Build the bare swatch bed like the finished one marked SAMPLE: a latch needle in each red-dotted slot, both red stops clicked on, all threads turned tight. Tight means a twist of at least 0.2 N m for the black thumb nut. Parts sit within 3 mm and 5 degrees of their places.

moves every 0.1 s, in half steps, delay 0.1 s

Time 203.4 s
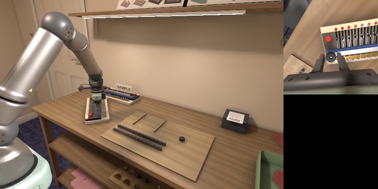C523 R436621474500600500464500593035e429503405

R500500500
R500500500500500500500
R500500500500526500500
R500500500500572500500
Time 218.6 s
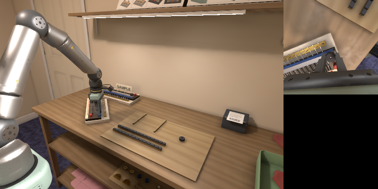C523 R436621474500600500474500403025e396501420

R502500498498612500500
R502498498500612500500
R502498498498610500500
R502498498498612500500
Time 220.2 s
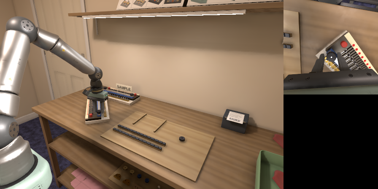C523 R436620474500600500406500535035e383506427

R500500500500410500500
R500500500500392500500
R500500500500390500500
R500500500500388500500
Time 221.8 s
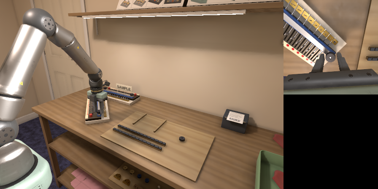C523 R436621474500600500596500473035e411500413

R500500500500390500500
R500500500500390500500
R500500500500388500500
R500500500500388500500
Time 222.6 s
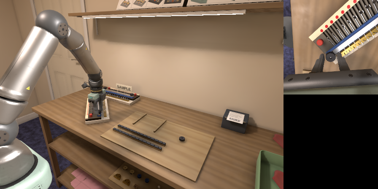C523 R436621474500600500514500599035e425502406

R500500500500396502465
R500500500500436500500
hold
hold
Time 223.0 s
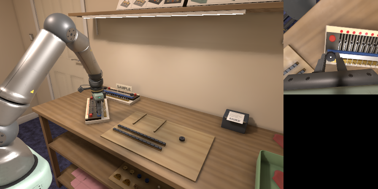C523 R436620474500600500455500589026e430504405

R500500498500508500500
R500500498500546500500
R498500498500586500500
R498500500500604500500
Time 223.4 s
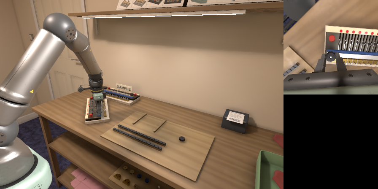C523 R436620474500600500477500597026e427503406

R498500500500608500500
R500500500500608500500
R500500500500606500500
R500500502500606500500
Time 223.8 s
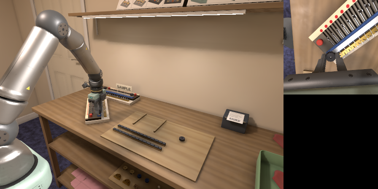C523 R436620474500600500554500584026e420501409

R500500502500606500500
R500500502500606500500
R500500502500606500500
R502500502500606500500
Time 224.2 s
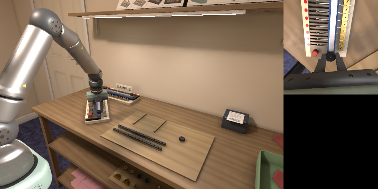C523 R436621473500600500598500519026e413500412

R502500502500606500500
R502500502500606500500
R502500502500606500500
R504500503500606500500
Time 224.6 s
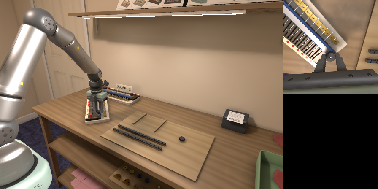C523 R435621473500600500581500442026e407499415

R504500503500606500500
R504500501500606500500
R504500501500606498500e462504520
R504500501498606498500
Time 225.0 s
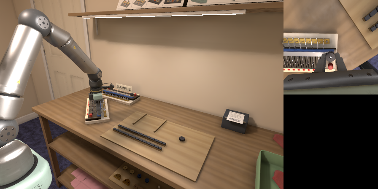C523 R436621474500600500515500401026e400500418

R500500500498604500500
R500500500500590500500
R500500500500576500500
R500500500500568500500
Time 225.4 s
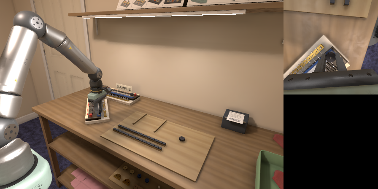C523 R436621474500600500447500415026e394502421

R500500500500562500500
R500500502500538500500
hold
hold
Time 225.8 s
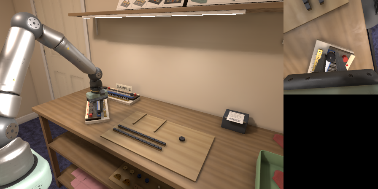C523 R436621474500600499421499439025e391502422

R502500500500522498500
R502500500500540498500
R500500502500546500500
R502500502500548500500
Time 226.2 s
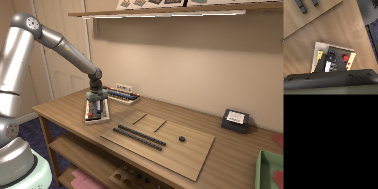C523 R436621474500600499411500454026e389503423

R502500500500548500500
R502500500500544500500
R502500500500528498500
hold
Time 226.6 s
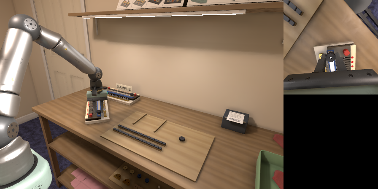C523 R436620474500600499401499485026e387504425

hold
R502500500500500500510
hold
hold
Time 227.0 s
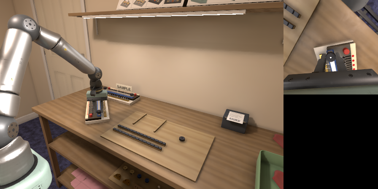C523 R436620474500600499401500487035e387504425

hold
hold
hold
R500486500
R505468497
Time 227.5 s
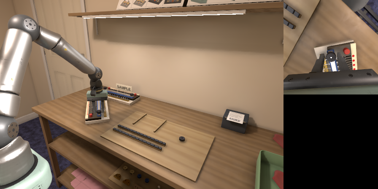C523 R436619474500600499401500487035e386503424

R525454488500492500500
R551448477500480500511
R584462464500460500500
R606482454500442500500
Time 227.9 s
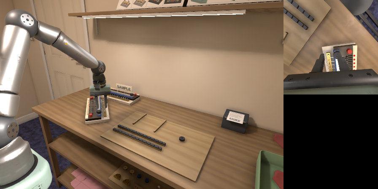C523 R447610469500600500404500471035e392499419

R615500450500434500500
R615506448500432500500
R617510448500432500500
R617512448500432500500
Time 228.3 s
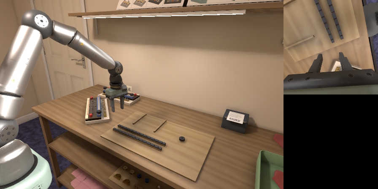C523 R472610458500600500431500428046e409502417

R617512448500432500500
R617512448500432500500
R617512448500432500500
R617512448500432500500
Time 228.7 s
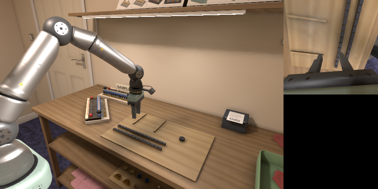C523 R498613447500600500476500403046e429508413

R617512448500432500500
R615512450502432498500
R615512450502432498500
R615512450500434500500
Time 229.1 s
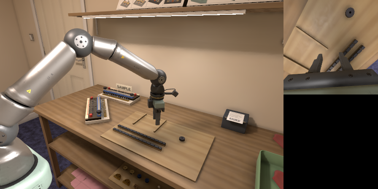C523 R524615436500600500527500404046e448519406

R606512452500438500500
R593512458500444498500
R575514467500456498500
R557516476500466498500
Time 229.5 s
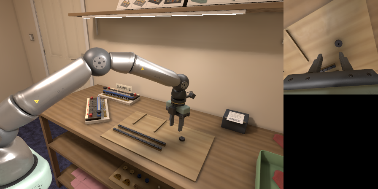C523 R545618427500600500564500423046e463534399

R535518484500478498500
R515516495500488500500
R504512499500496500500
hold
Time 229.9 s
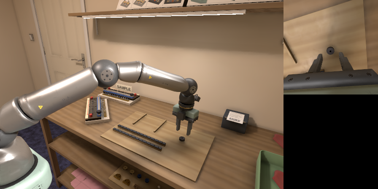C523 R550622424500600500572500431046e466540397

hold
hold
R500514502
R500528502
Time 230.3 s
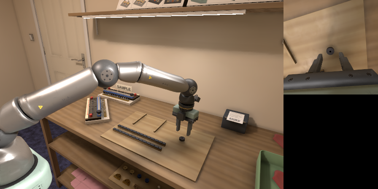C523 R550623424500600500572500430046e466541397

R500542502
R500544502
R500538500
R500524500
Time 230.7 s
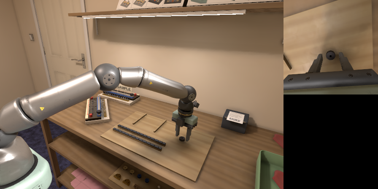C523 R549632425500600500572500430046e468545398

R500510500
hold
hold
hold
R500500500500500500460
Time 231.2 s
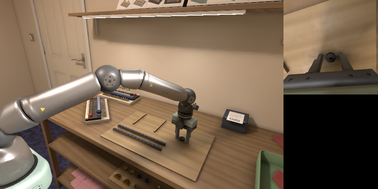C523 R549633425500600500572500430046e468545398

R500500500500500500460
R500500500500500500461
hold
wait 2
R500484500
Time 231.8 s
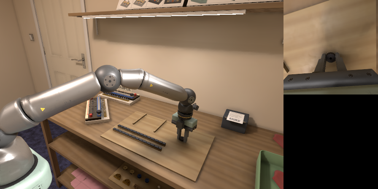C523 R549633425500600500572500430025e468545398

R498466502500498500500
R486444512500488500500
R471432525500476500500
R446434549500462500500
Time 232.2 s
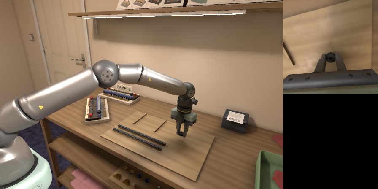C523 R546622428501600500578500437025e464537398

R423450567500452502500
R410470579498450502500
R408484581498450500500
R406492582500448500500
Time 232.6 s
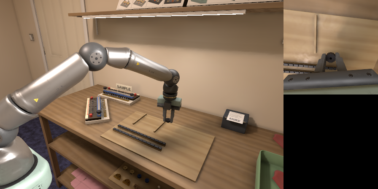C523 R528614444501600500595499470025e453524403

R405492584500448500500
R405494584500448502500
R405494584500448502500
R406494582500450500500
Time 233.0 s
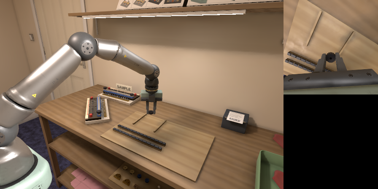C523 R507613462500600500599500510025e444517408

R406494582500450500500
R405494584500448500500e462492532
R406494582502448502500e463496534
R406494582500450502500e468500533
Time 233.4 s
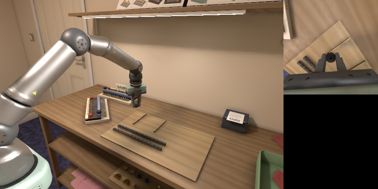C523 R486612480500600500588500548025e436515415

R408494583500450500500
R407496585500450500500
R405494584502448500500
R406494582502448500500
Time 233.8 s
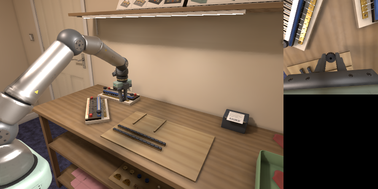C523 R465610499500600500563500578025e429517423

R406494582500450500500
R405494584500450500500
R405496584500450500500
R408496583502448500500
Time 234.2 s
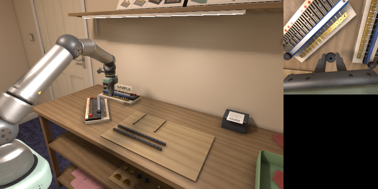C523 R444609517500600500529500596025e422524433

R410498581502450500500
R415502574500454500500
R425510566500460500500
R442522550502470500500
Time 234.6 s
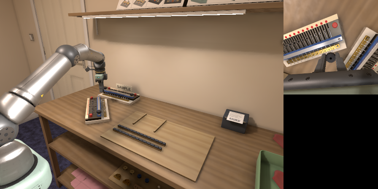C523 R425610533500600500494500600025e414536445

R461530536502480500500
R480530521
R493524507500498500500
R500512500
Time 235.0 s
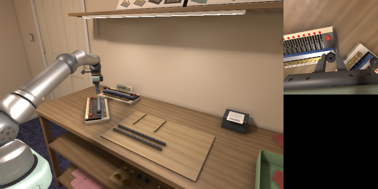C523 R419616538500600500484500599025e411543449

hold
hold
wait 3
R500502500
R500504500
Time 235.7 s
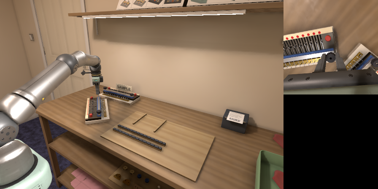C523 R420616538500600500485500599025e411544449

R500508500
R500508500
R500508500
R500508500
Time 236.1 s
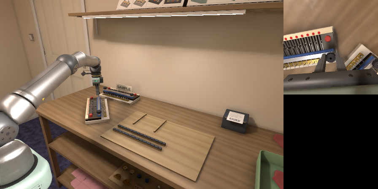C523 R419618538500600500485500599025e411544449

R500510500
R500510500
R500508500
R500508500
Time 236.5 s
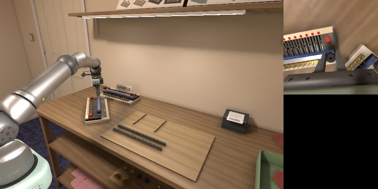C523 R420620538500600500485500599025e411545449

hold
hold
R500504500500546500500
R500504500500592500500
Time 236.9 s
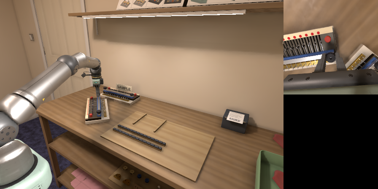C523 R420620538500600500498500600025e410545449

R500504500500608500500
R498502500500610500500
R498502500498612500500
R498502500498612500500
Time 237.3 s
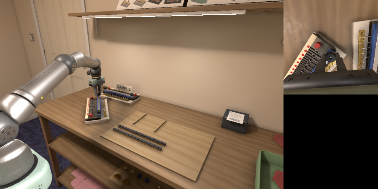C523 R420620538500600500572500569025e407544450

R498502500500610500500
R498502500500610500500
R498502500500610500500
R498502500500610500500
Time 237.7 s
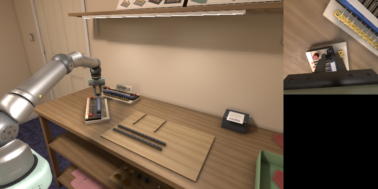C523 R420620538500600500600500493025e404544450

R498502500500610500500
R498502500500608500500
R498502500500610500500
R498502500500610500500
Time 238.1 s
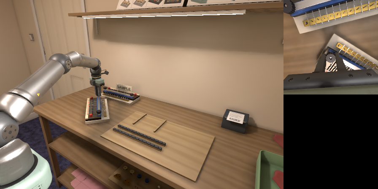C523 R420620538500600500562500421025e401544451

R498502500500610500500
R498502500500608500500
R498502500500608500500
R498502502500610500500
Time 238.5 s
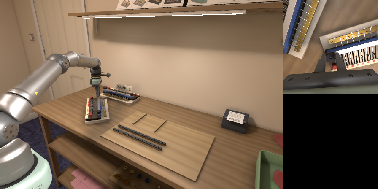C523 R420620538500600500483500401025e398544452

R498502502500610500500
R498502502500610500500
R498502502500610500500
R498502502500610500500
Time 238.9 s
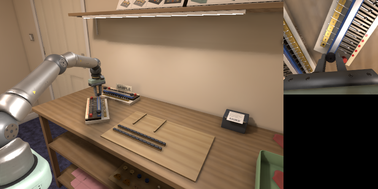C523 R420620538500600500416500446025e395545452

R498502502500610500500
R498502502500602500500
R498502502500562500500
R498502502500522500500
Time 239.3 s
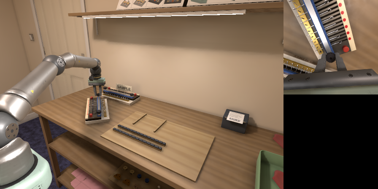C523 R420620538500600500401500512025e393546453

hold
hold
R500500500500500500500
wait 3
R500500500500500500510
hold
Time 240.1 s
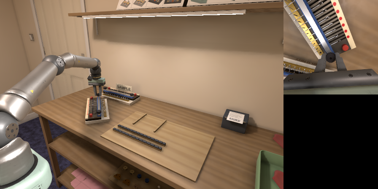C523 R420620538500600500401501514025e393546453

hold
hold
R500500500500496500500
R500500502500458500500
R500502502502412502500
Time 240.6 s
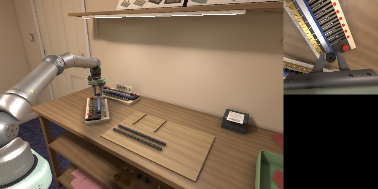C523 R420620538500600500400501509035e393546453

R500502500500390502500
R500500500500386500500
R498500500500384500500
R500498500500384500500
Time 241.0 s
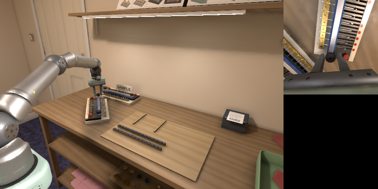C523 R419621538500600500425500433035e396545452

R500500500500384500500
R500500500500386500500
R500500500500384500500
R500500500500384500500
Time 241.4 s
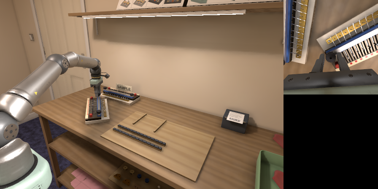C523 R419620538500600500504500400035e399544452

R500500500500384500500
R500500500500386502500
R500500500500386500500
R502500500500386500500
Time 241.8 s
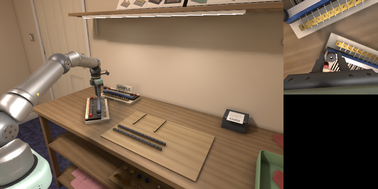C523 R420621538500600500579500439035e403544451

R498500500500384500500
R500502500500384500500
R500500500500384500500
R502500498500386500500
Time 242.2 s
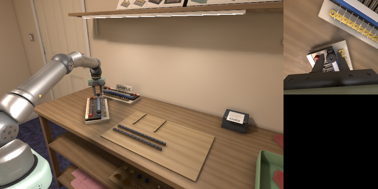C523 R419620538500600500597500522035e406544450

R500500500500386500500
R500498500500384500500
R500500500500384500500
R500500500500384500500
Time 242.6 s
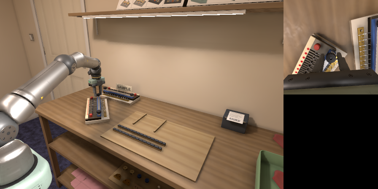C523 R420620538500600500545500589035e409545450

R500500500500386500500
R500502500500386500500
R500500500500384500500
R500500500500388500465
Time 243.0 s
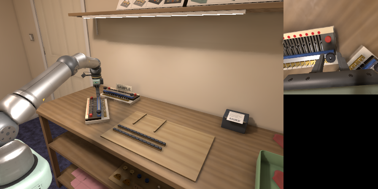C523 R420621538500600500460500592035e412546449

R500500500502424500500
R498500502502470500500
hold
R498500502500504500500
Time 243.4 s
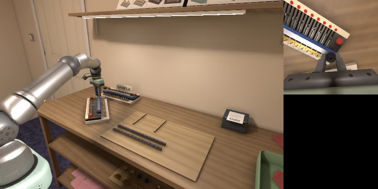C523 R420620538500600500424500565026e413546449

R498500502500540500500
R498500502500586500500
R498500502500610500500
R498500502500618500500
